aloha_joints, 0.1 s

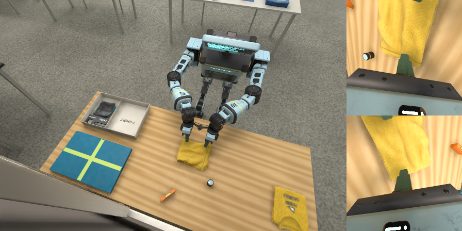R joints 125 14 -86 54 78 -72 -49, 746 -103 93, 40 11 -91, 92 -1 40, 0. L joints 130 0 -101 41 93 -67 -50, 744 23 90, 39 -11 -92, -92 2 -39, 0. Torso joints 314. Base. Camera 1222 -23 1136, -51 -18 -84, -31 95 -2
[2.276, -0.004, -1.770, 0.714, 1.620, -1.164, -0.865, 0.00, 2.175, 0.236, -1.499, 0.940, 1.358, -1.262, -0.853, 0.00, 0.314, 0.000, 0.000, 0.000]

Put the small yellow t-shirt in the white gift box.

[2.207, -0.110, -1.762, 0.492, 1.580, -1.074, -0.968, 0.00, 2.135, 0.199, -1.498, 0.832, 1.304, -1.151, -0.912, 0.00, 0.314, 0.000, 0.000, 0.000]
